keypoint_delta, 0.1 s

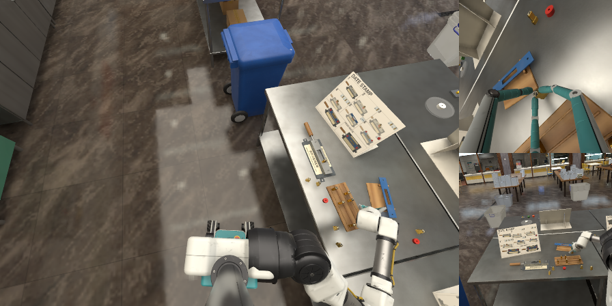R 756 1106 176, 63 73 26, -68 68 -27, 16, tips 0 -13 198, 13 7 199, -13 6 199. Base. Camera 1996, -1 91 42, 100 1 0

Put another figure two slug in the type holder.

R500498500494509498499501500t500499500i498499499m502500499
